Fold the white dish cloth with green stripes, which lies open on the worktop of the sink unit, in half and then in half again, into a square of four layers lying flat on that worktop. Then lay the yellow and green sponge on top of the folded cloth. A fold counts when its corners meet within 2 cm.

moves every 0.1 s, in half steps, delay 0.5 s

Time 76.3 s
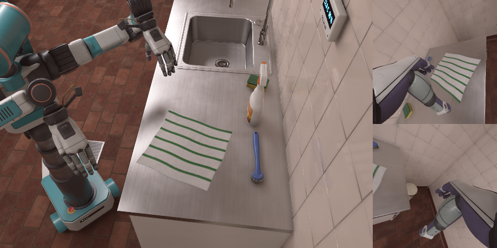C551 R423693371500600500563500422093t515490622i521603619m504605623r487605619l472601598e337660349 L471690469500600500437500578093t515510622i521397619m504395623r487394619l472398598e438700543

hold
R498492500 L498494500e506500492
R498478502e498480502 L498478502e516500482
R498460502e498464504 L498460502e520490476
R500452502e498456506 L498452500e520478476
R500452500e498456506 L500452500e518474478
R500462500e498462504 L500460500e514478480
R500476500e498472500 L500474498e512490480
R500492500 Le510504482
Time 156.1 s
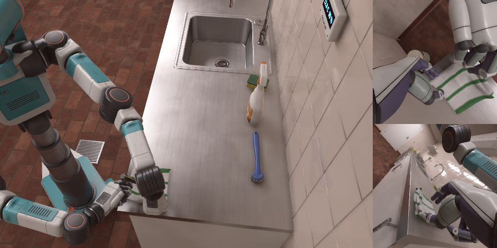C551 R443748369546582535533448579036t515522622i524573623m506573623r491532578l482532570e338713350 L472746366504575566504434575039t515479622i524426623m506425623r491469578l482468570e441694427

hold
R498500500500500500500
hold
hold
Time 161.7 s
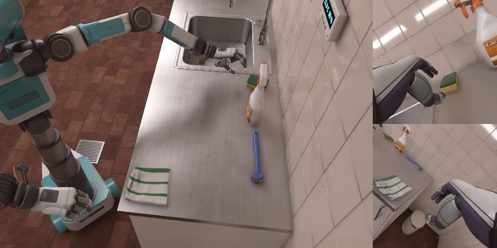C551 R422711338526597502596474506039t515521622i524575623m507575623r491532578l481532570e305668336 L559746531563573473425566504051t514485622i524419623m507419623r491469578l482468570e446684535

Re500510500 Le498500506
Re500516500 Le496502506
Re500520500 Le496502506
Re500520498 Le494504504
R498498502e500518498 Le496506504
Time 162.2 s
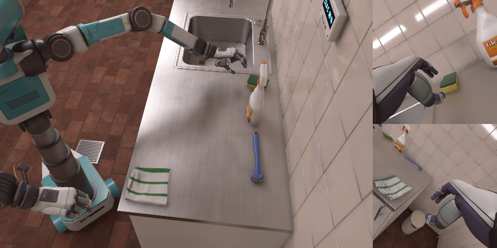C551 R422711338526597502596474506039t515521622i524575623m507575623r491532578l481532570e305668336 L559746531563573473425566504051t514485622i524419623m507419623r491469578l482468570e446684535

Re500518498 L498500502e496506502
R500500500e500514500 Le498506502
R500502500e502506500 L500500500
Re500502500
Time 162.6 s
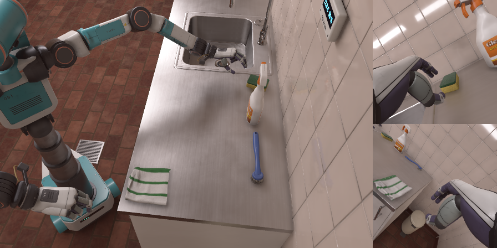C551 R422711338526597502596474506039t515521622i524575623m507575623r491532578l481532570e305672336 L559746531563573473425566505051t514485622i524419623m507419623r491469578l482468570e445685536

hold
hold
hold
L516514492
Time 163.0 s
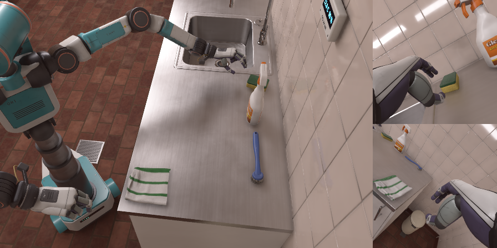C551 R422711338526597502596474506039t515521622i524575623m507575623r491532578l481532570e305675336 L559746531563573473425566504051t514485622i524419623m507419623r491469578l482468570e444686536

L532528484500498500500
L546540477
L550538479
L542530483
R500500500 L534520485t501499500i500503500m500502500
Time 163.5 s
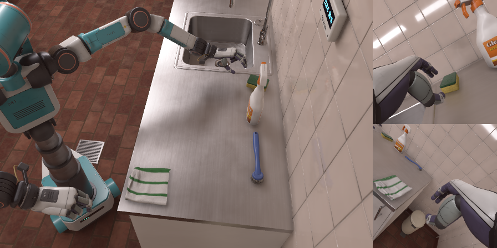C551 R422711338526597502596474506039t515521622i524575623m507575623r491532578l481532570e305675336 L560746531563573473425566504051t514485622i524419623m507419623r491469578l482468570e445688536

R500498500 L518508494t501498500i500502500m500501500
L504504500t501493499i500504500m500503500r500500498l501500499
L500504502t501489498i499506500m500505499r500501496l501501496
R498500500 L500504498t500492498i499504500m500504499r500501496l502501496
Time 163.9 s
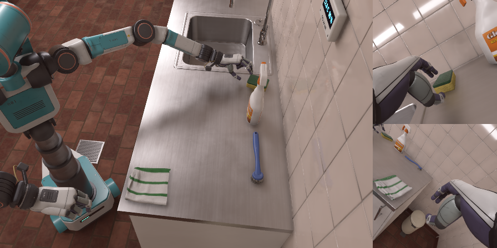C551 R422711338526597502596474506039t515521622i524575623m507575623r491532578l481532570e305675336 L569754526563573473425566504051t514485622i524419623m507419623r491469578l482468570e450705528

L500502498t499505501i500501500m500501500r500500501l500499502
Lt499505501i501502500m500502501r500499503
L500502500t500501501i501504500m500503501
L500504500t500497500m500504500
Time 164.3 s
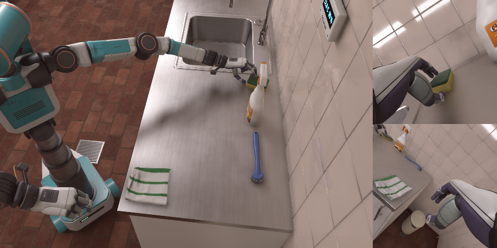C551 R422711338526597502596474506039t515521622i524575623m507575623r491532578l481532570e305675336 L572757525563573474425566504044t515481622i524422623m507421623r491469577l482468570e452711523

R500500500 Lt500496500i500504500m500505500
L498504500t500497500i500504500m500505500
Lt500497500i500504500m500505500
Lt500497500i500504500m500506499
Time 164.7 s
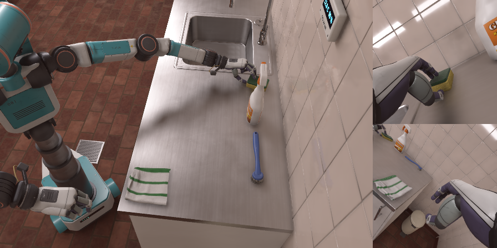C551 R422711338526597502596474506039t515521622i524575623m507575623r491532578l481532570e305675336 L573757525563573474425566504039t515480622i524426623m506425623r492469578l482468570e452711523

Lt500497500i500504500m500506499
Lt500497501
Lt500497501
Lt500499500m499502500
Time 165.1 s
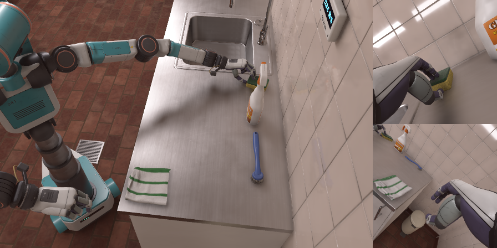C551 R422711338526597502596474506039t515521622i524575623m507575623r491532578l481532570e305675336 L573758525563573474425566504030t515475621i524431623m507429623r492469578l482468570e452712522

Lt500493498i499506499m499506499r500501498l501500499
Lt501488496i499509499m499509498r500501496l501501496
Lt501486496i499509499m500510497l502501496
Lt501488496i499508498r500501496l502501496
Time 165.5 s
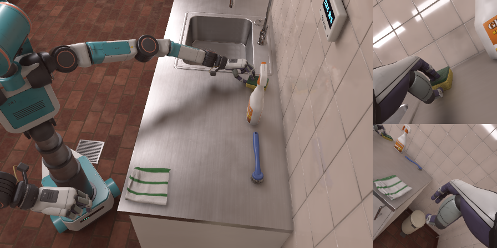C551 R422711338526597502596474506039t515521622i524575623m507575623r491532578l481532570e305675336 L572758525563573474425566504025t515473622i524434623m507432623r492469578l482468570e452712522

Lt501492498r500501496l501501496
Lt500495499i499504499m500505499r500501496l501501496
Lt500498499i499503499m500504499r500501496l501501496
L498498500t500499500i500502500m500503500r500501496l500500498
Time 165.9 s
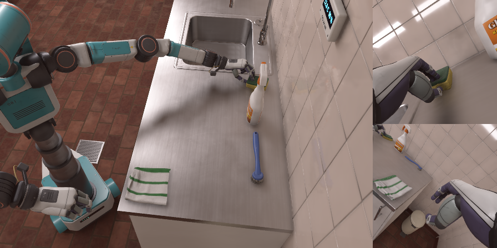C551 R422711338526597502596474506039t515521622i524575623m507575623r491532578l481532570e305675336 L572758525563573474425566504017t516468621i524437623m506434623r492469576l482468568e452712522

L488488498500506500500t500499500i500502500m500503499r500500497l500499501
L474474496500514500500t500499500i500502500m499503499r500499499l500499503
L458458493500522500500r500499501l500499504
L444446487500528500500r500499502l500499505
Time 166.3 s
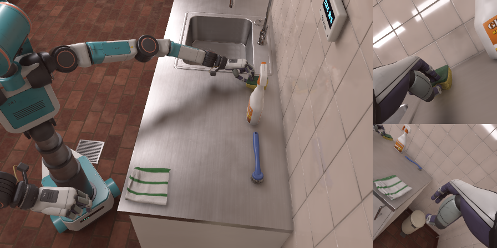C551 R422711338526597502596474506039t515521622i524575623m507575623r491532578l481532570e305675336 L572758525563573474425566504014t515466621i524439622m507436623r492470572l484470562e452712522

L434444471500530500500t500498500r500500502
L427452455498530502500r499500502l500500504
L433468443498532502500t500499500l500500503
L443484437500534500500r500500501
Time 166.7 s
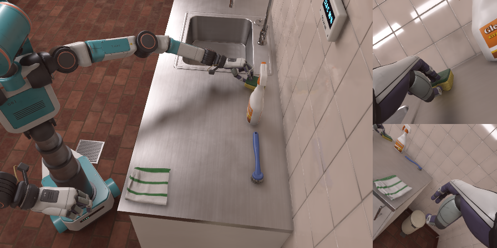C551 R422711338526597502596474506039t515521622i524575623m507575623r491532578l481532570e305675336 L569755524561573469426566509016t515469622i524439622m506436623r492470570l483469562e449703529

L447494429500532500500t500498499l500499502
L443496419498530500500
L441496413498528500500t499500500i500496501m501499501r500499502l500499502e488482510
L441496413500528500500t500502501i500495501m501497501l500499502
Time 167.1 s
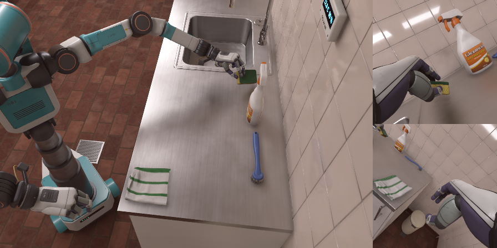C551 R422711338526597502596474506039t515521622i524575623m507575623r491532578l481532570e305675336 L554744516553573457429566524016t515469622i524440622m506436623r492470574l483469566e444685536

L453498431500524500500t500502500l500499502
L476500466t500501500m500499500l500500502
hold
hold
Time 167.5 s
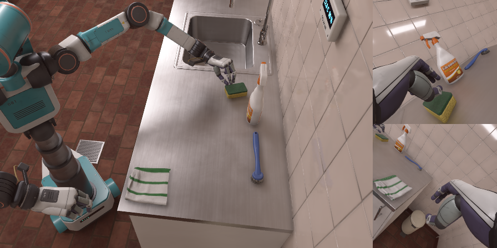C551 R422711338526597502596474506039t515521622i524575623m507575623r491532578l481532570e305675336 L542743499542573446437566540013t515467622i524440622m506438622r492470576l482468568e442679538

L504496506508502498500
L510494510516504496500t500501500i500499500m500499500
L516490516524506494500t500504500i500496500m500496500
L518488518530508494500t500501500i500499500m500499500
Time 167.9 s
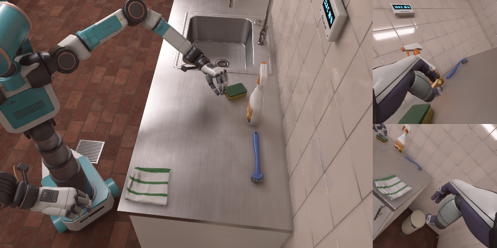C551 R422711338526597502596474506039t515521622i524575623m507575623r491532578l481532570e305675336 L534743488535573441442566548019t515469622i524435623m507435623r492469578l482468570e441678538

L520486520532510492500t500503500i500497500m500497500
L520488520534510492500t500501500i500500499m500500499
L522488520534510492500t500504500i500496500m500496500
L522488520534510492500t500501500i500499500m500499500
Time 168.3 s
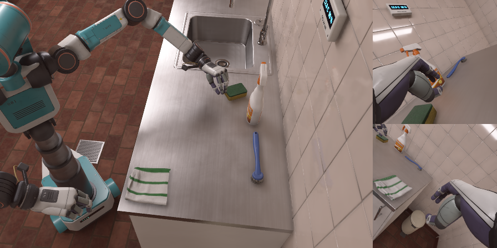C551 R422711338526597502596474506039t515521622i524575623m507575623r491532578l481532570e305675336 L535742489535577446445563554020t515470622i524435623m507435623r492469578l482468570e442677537

L520490520534510492500t500503500i500496500m500496500
L518492516534510492500t500501500i500499500m500499500
L514496514534508492500t500504500i500496500m500496500
L514498514534508492500t500501500i500499500m500499500
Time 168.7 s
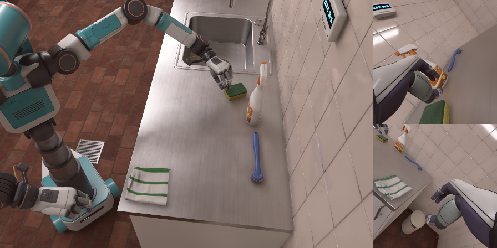C551 R422711338526597502596474506039t515521622i524575623m507575623r491532578l481532570e305675336 L540740494537586464453551572025t515473622i524433623m507432623r492469578l482468570e443673534

L520504520530508492500t500504500i500496500m500496500
L526512528524508494500t500507500i500494500m500494500
L526524528518506496500t500510500i500491500m500491500
L522530524512504498500t500511500i500490500m500489500
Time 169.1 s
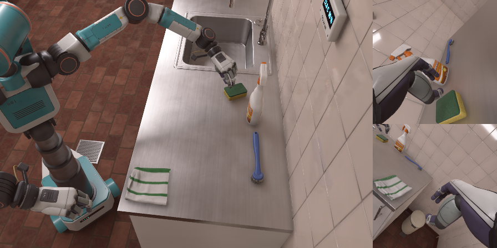C551 R422711338526597502596474506039t515521622i524575623m507575623r491532578l481532570e305675336 L545739499540590484461533586031t515475622i524429623m507429623r492469578l482468570e446670530

L512520514t500511500i500489500m500489500
Lt500512500i500489499m500489500
Lt500512500i500489498m500489500
Lt500511500i500490498m500489500
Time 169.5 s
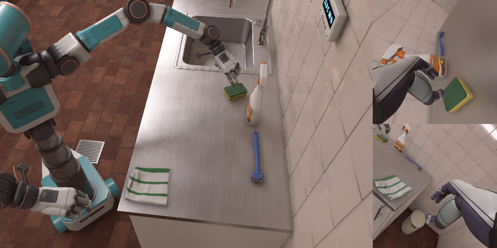C551 R422711338526597502596474506039t515521622i524575623m507575623r491532578l481532570e305675336 L550740504545590500468516593042t515481622i524424623m507423623r492469578l482468570e449672526

Lt500508500i500493498
hold
L500502500
L502518500502498498500
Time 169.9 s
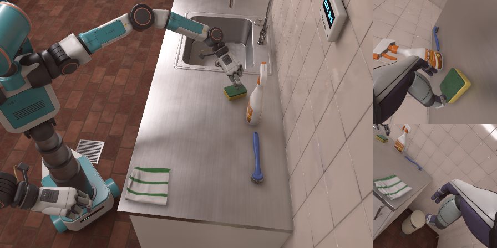C551 R422711338526597502596474506039t515521622i524575623m507575623r491532578l481532570e305675336 L552744506545589503469513594070t515495622i524410623m507410623r492469578l482468570e451676525

L504538502t500499500i500501500m500501500
L504550502t501496501i500502501m500502500
L504554502t500499500i500501500m500501500
L502546502t500498500i500498499
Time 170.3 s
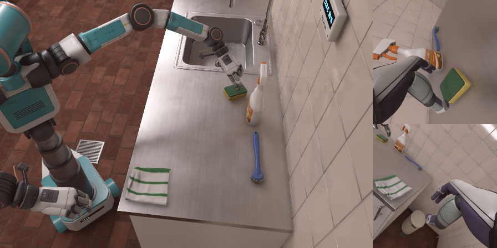C551 R422711338526597502596474506039t515521622i524575623m507575623r491532578l481532570e305675336 L552744506545589503469513594088t515504622i524401621m507401623r492469578l482468570e451676525

L500534502t500493500i500501500m500504500r500501498l501500499
L500516500t500501500i500501500m499500500r499500500l500500501
Lt500502500
Lm500498500
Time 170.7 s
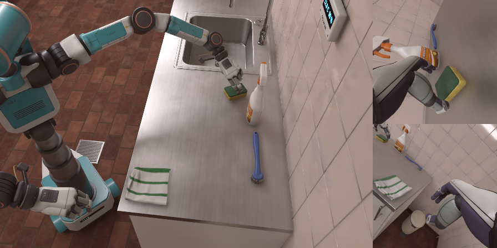C551 R422711338526597502596474506039t515521622i524575623m507575623r491532578l481532570e305675336 L553753507546589504469512594085t515503623i524402621m507402623r492469578l482468570e452684525

Lt500500499i500512502m500502500l501499500
Lt500496500i500516502m500506500
Lt500492500i500516502m500509500
Lt500490500i500513500m500510500
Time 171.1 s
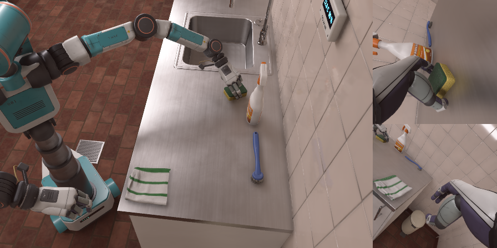C551 R422711338526597502596474506039t515521622i524575623m507575623r491532578l481532570e305675336 L553759507546589504469512594082t515501623i524403621m506403623r491469578l482468570e452688525

Lt500490500i500510500m500510500
Lt500490500i500508500m500511500
Lt500490500i500504500m500511500
Lt500490500i500505500
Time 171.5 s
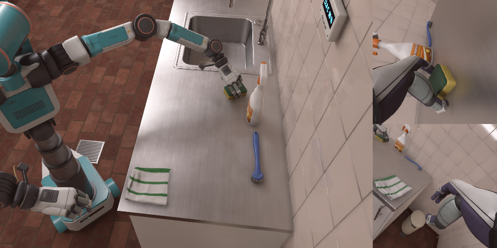C551 R422711338526597502596474506039t515521622i524575623m507575623r491532578l481532570e305675336 L553759507546589504469512594074t515500622i524415623m506406623r491468578l482468570e452688525

Lt501502500m500506500
Lt501499499m500502499
Lt501491499i499507499m500505499r500501498l501500500
Lt501484498i499509499m500507498r501501496l501501496
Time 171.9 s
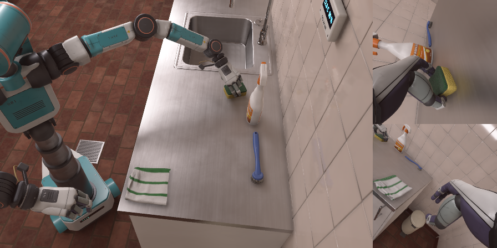C551 R422711338526597502596474506039t515521622i524575623m507575623r491532578l481532570e305675336 L553759507546589504469512594055t514492622i524424623m506419623r491468578l482468570e452688525

Lt501482497i499510498m500508498l502501496
Lt501484497i499510498m500508498r500501496l502501496
Lt501486498i499509499r500501496l502501496
Lm500506499r500501496l501501496
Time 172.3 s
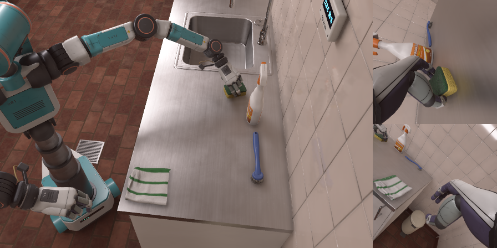C551 R422711338526597502596474506039t515521622i524575623m507575623r491532578l481532570e305675336 L553759507546589504469512594053t515492622i524425623m506423623r491468578l482468570e452688525

Lt501488498i499508499m500506499r500501496l501501496
L498496498t501486498i499509499m500507499r500501496l501500496
L494482494i499509499r500501496
L486462488t501486498i499509499m500507499r500501496l500500498
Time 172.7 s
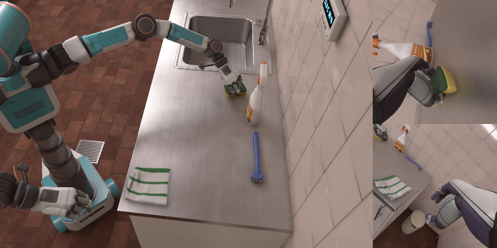C551 R422711338526597502596474506039t515521622i524575623m507575623r491532578l481532570e305675336 L553759507546589504469512594039t515483621i524430622m506428622r492470574l483469565e452688525

L474444478r500501496l500500498e484420502
L462436467t500490498m500505499r500500496
L449448449500504500500t500492499i500507499l500499500
L439466433500508500500t500493499i500506499m499503499r500499499l500499502
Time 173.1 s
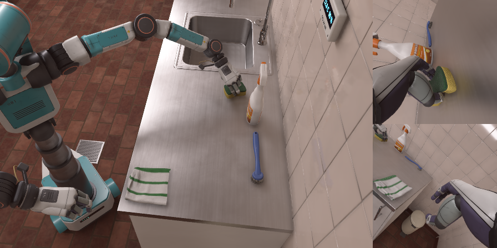C551 R422711338526597502596474506039t515521622i524575623m507575623r491532578l481532570e305675336 L553758506546589504469512594035t515482622i524432623m506431622r492471570l484470560e452686526

L437484423500508502500t501494499i500505499r500499501l500499504
L439494417500508502500t501494499m500502500r500499503l500500506
L439498413500510500500r499499504l500500506
L439498413500510500500t501493499i499504499r499499504l500500506
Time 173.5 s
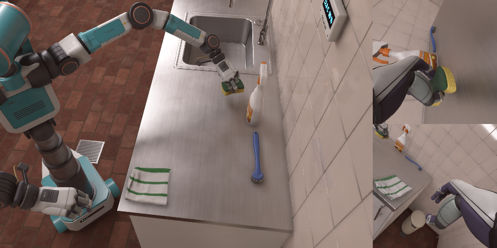C551 R422711338526597502596474506039t515521622i524575623m507575623r491532578l481532570e305675336 L547746500546589504469512594034t515482622i523434623m507432623r492472566l484470557e447668527

L439498415500508500500r500499503
L441498415498508500500r500500502l500499504
L441498415498510502500t501493499r500500501
L439498415500510502500r500500501l500499503
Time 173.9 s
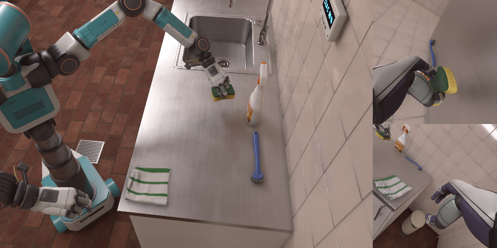C551 R422711338526597502596474506039t515521622i524575623m507575623r491532578l481532570e305675336 L533744483546589501475512596038t514485622i524433623m506431623r492471569l483469561e443659527

L439500415500508500500m499503499
L439498415498508500500r500500501
L439498415498508500500
L439498415500510500500m500503499
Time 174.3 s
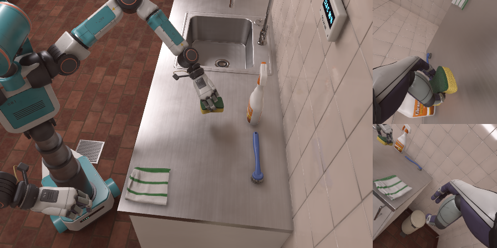C551 R422711338526597502596474506039t515521622i524575623m507575623r491532578l481532570e305675336 L520743464546589498481512597039t515486622i524432623m507430624r492470574l482469566e442655526

L439498415500510500500
L441498415500508500500l500500501
L441498417498508500500
L439498417498510500500
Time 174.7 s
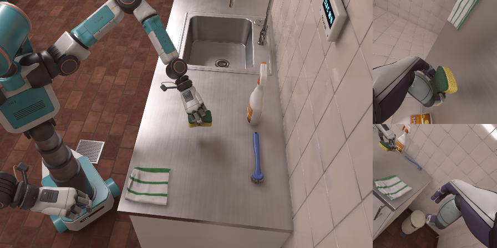C551 R422711338526597502596474506039t515521622i524575623m507575623r491532578l481532570e305675336 L507743445546589495487512598040t515486622i524432623m506430624r492469576l482468568e444654522

L439498415500508500500
L439498415500508500500
L439498415498510500500
L441500417498510500500
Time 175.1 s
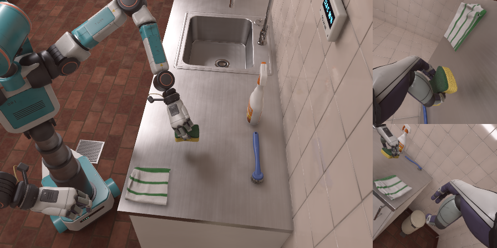C551 R422711338526597502596474506039t515521622i524575623m507575623r491532578l481532570e305675336 L494743426546589493493512599040t515486622i524432623m506430623r492469576l482468568e448654513

L443508417498508502500
L445520421498508500500
L455540437498506500500
L467554456
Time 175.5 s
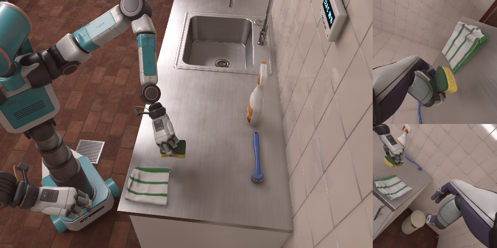C551 R422711338526597502596474506039t515521622i524575623m507575623r491532578l481532570e305675336 L480743407545589490499511599040t515486622i524432623m506430623r492469576l482468569e453654500

L482550476
L492538488e510526476
L496520496e502506482
Le500500494
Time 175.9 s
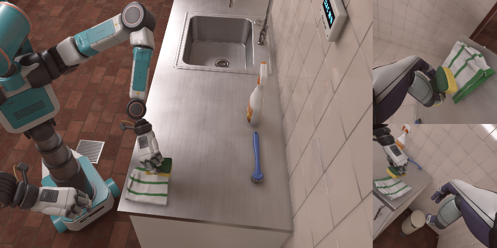C551 R422711338526597502596474506039t515521622i524575623m507575623r491532578l481532570e305675336 L468746390544589487505512599040t515486622i524432623m506430623r492469576l482468569e457658484

L500498502
L502500500
hold
Lt500497500i500498501m500497500
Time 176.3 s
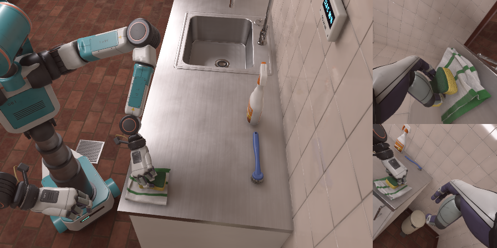C551 R422711338526597502596474506039t515521622i524575623m507575623r491532578l481532570e305675336 L465756384544589486506512599040t515486622i524432623m506430623r492469576l482468569e459664477

Lt500505500i500485500m500486500r500499501l500499502
Lt500510499i500479499m500480499r500499502
Lt500509499i499482498m500483499
Lt500507499i499487498
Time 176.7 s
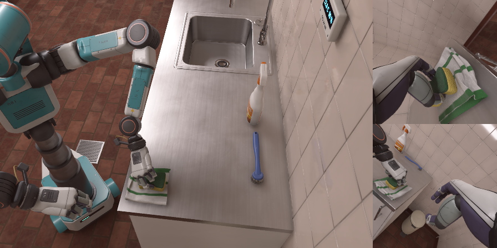C551 R422711338526597502596474506039t515521622i524575623m507575623r491532578l481532570e305675336 L465757385544589486506513599040t515486622i524432623m506430623r492469576l482468569e459665478

Lt500502500i500496499m500497500
hold
L500494502t500502500i500499500m500497500
L500474504
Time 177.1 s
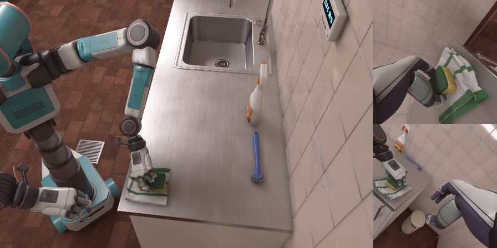C551 R422711338526597502596474506039t515521622i524575623m507575623r491532578l481532570e305675336 L465757384544589486506513599065t515494622i524414623m506413623r492469578l482468570e459665477

L500450506t500501500i500500501m500499500
L504426514t500503500i500498500m500498500
L510414526t500506500i500495499m500495500
L521412544
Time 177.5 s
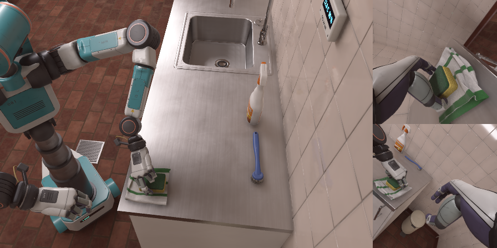C551 R422711338526597502596474506039t515521622i524575623m507575623r491532578l481532570e305675336 L465756384544589486506513599075t515498622i524407622m506407623r492468578l482468570e459664478

L527420560502500500500
L529428566
L529438564
L525450554
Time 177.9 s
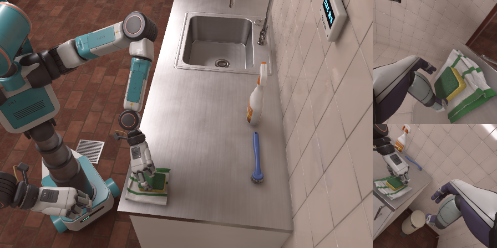C551 R422711338526597502596474506039t515521622i524575623m507575623r491532578l481532570e305675336 L466744387544589486506513599081t515501622i524405622m507404623r492468578l482468570e454653484

L517464540
L508480522
hold
hold
